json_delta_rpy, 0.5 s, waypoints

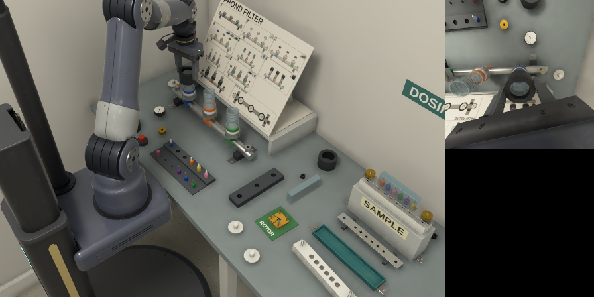R 461 254 958, 0 -1 -100, -26 97 -1, 57. Base. Camera -233 -850 1892, 43 57 -70, 79 -61 -1

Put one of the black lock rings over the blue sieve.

{"arm": {"position": {"x": 0.5, "y": -0.2, "z": -5.4}, "grip": 0.45}, "base": {"forward": -0.2, "left": 0.0, "turn_left": 0.0}}
